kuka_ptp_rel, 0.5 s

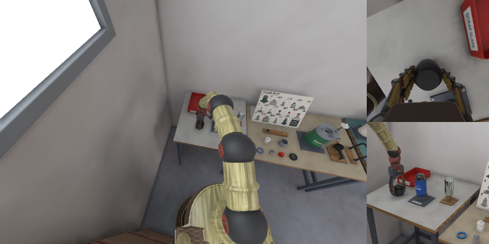R joints -3 64 27 52 -1 37 -56, 741 40 820, -1 -1 -100, 86 -51 0, 72. Torso joints 424. Camera 55 193 1903, 55 0 -84, 0 -100 0

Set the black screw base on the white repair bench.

PTP_REL {A1 0.17, A2 2.21, A3 -0.54, A4 -1.61, A5 0.72, A6 0.14, A7 -0.36}
GRIP(87.7)
